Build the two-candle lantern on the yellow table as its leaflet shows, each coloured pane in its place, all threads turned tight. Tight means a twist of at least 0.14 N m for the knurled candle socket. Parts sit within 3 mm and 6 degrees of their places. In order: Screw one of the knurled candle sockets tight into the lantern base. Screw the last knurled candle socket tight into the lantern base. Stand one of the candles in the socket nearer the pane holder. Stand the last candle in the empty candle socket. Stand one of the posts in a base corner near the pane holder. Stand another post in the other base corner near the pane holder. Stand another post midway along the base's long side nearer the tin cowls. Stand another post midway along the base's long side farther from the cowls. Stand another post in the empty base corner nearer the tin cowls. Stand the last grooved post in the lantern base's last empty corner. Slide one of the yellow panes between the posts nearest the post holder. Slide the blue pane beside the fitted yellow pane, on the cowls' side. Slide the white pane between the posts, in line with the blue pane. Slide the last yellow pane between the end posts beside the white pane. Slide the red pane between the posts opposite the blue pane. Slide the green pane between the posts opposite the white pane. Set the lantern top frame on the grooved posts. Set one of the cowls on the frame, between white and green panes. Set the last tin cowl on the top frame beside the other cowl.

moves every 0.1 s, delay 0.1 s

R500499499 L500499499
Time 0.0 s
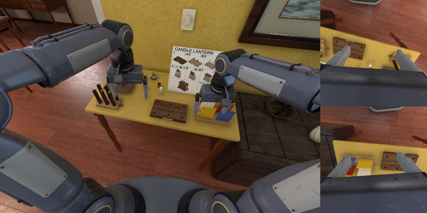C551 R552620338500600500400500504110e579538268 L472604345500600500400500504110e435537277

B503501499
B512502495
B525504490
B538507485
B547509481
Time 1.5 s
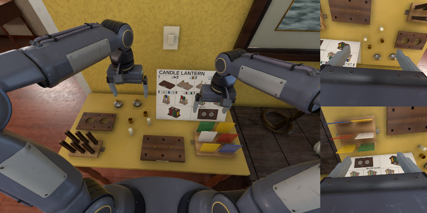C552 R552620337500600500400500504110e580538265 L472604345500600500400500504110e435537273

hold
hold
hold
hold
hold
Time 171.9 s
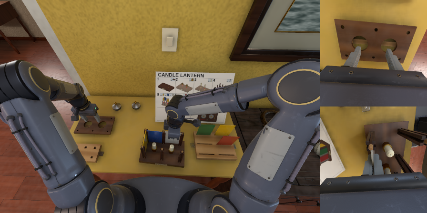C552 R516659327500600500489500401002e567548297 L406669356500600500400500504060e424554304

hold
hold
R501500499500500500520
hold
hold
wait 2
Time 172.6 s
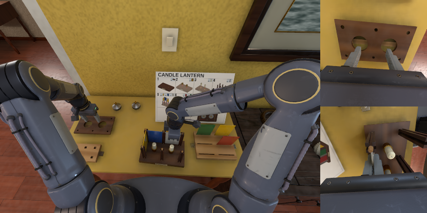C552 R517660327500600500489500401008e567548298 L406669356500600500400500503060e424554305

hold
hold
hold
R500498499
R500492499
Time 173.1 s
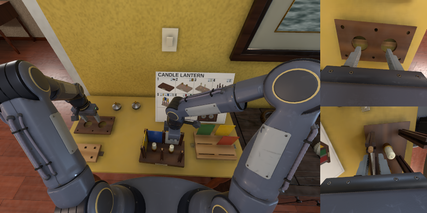C552 R517660327500600500489500401022e567548298 L406669356500600500400500504060e424554304

R501483499
R503470500
R506461500
R516457502
R529460504500499500500
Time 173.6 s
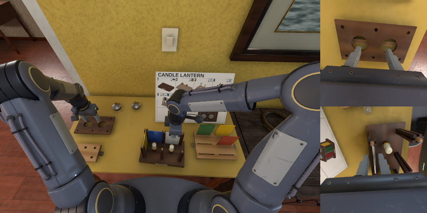C552 R517649327500600500489500401022e570545291 L406669356500600500400500504060e424554304

R543472507
R553484508500498500500
R560493510
R563497510500498499500
R562499510500498499500
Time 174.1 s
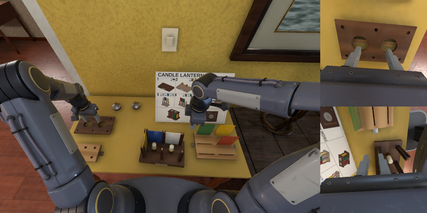C551 R540636331499600501491500400022e581541275 L406669357500600500400500504060e424554305

R563501510500498499500
R563509510500498500500
R559519510500498500500
R553532508
R546543507500499499500
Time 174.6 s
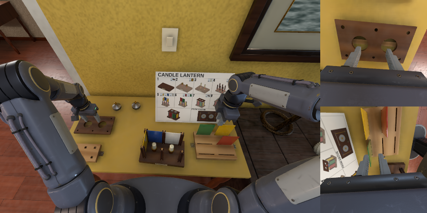C551 R571640337499600500495500400022e587542271 L406669357500600500400500504060e424554305

R530547505
R517546503
R507535500501499500500
R502524499
R499511499
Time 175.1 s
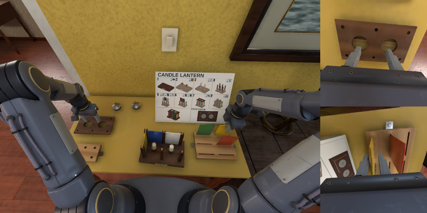C552 R586662340500600500497500400022e593550283 L406669356500600500400500504060e424554304

R499504499
hold
R500499499
R500499499500500500478
hold
hold
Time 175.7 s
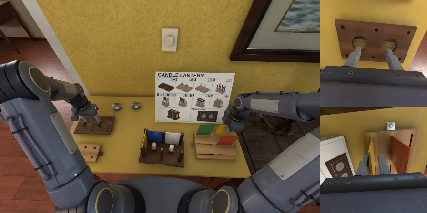C552 R586665340500600500497500400022e594551284 L406669356500600500400500503060e424554304

hold
hold
hold
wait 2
R500491499
R500480499
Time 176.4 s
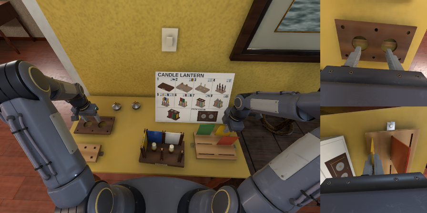C552 R586665340500600500497500400002e594551285 L406669356500600500400500504060e424554304

R499465499
R499454498500502500500
R495446491500507500500
R489442484500513500500
R476442475500523500500
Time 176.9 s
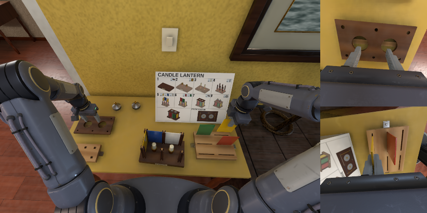C552 R585647338500600500493500400002e590544273 L406669356500600500400500503060e424554304

R463447472499532500500
R450456471499541500500
R444470474499544500500
R441484478500546501500
R441494481500545501500
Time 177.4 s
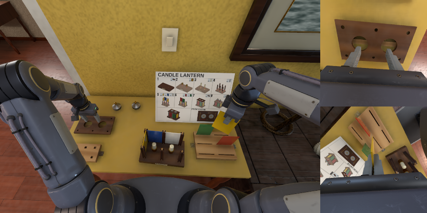C551 R565622326501600500438501422002e582538253 L406669357500600500400500503060e424554305

R439499482500546501500
R440500483499544501500
R445501486500540501500
R453501489500534501500
R468501492500523501500
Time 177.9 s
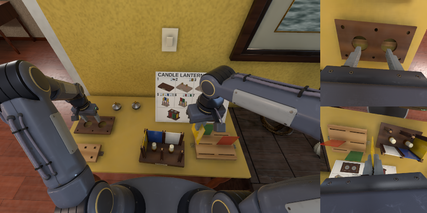C551 R535620317501600500401501488002e581537258 L406669357500600500400500504060e424554305

R482502495500513501500
R492505498
R498509499500501500500
R500507499
R501503499
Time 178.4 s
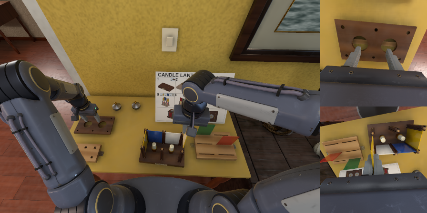C551 R526623315500600500401500511002e579538264 L406669357500600500400500504060e424554305

hold
hold
R500505499
R500511498
R500513498
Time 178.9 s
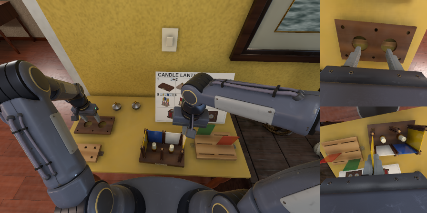C551 R526625315500600500401500511002e579538265 L406669357500600500400500503060e424554305

R501512499
R500511499
R500510499
hold
hold
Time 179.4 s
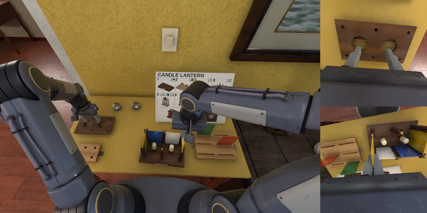C551 R526631315500600500401500511002e578538268 L406669357500600500400500504060e424554305

R501499499
hold
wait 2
R500507499e502503508
R500517499
R501530499
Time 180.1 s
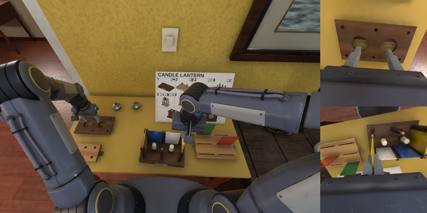C551 R526633315500600500401500511002e579538269 L406669357500600500400500504060e424554305

R501538499
R500542499
R500540499
R500532499
R501523499
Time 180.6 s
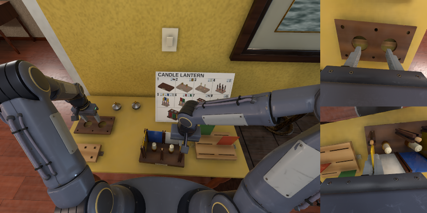C552 R526654315500600500401500511002e576542283 L406669356500600500400500503060e424554304

R501515499
R501512498
R500507499
R500502499
hold
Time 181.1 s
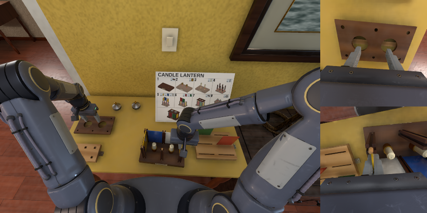C551 R526660315501600500401501511002e573544290 L406669357500600500400500504060e424554305

hold
R500501499500500501520
hold
hold
hold
hold
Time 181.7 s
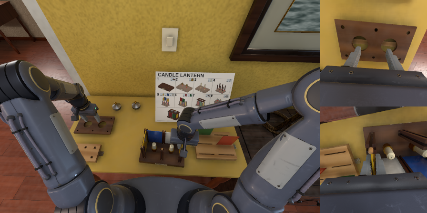C551 R526660315500600500401500511017e573544290 L406669357500600500400500504060e424554305

hold
hold
hold
hold
R501490500
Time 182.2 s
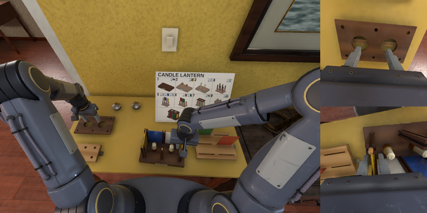C552 R526660315500600500401500511022e573544290 L406669356500600500400500504060e424554304

R501480500
R501467499
R504460499500498500500
R514460501500489500500
R526467504500479499500
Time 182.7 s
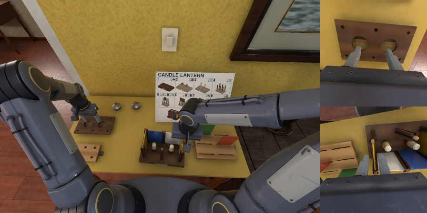C551 R527646315500600501400500508022e577541280 L406669356500600500400500504060e424554305

R541480507500469499500
R551493508499461500500
R557499509499456500500
R557500510500454500500
R559501510501453499500
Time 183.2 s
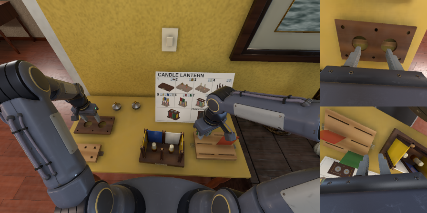C551 R550639319499600500415499448022e584539263 L406669357500600500400500504060e424554305

R559504510501453499500
R558513509500454499500
R554527509500457499500
R544539508500465499500
R530547505501476500500
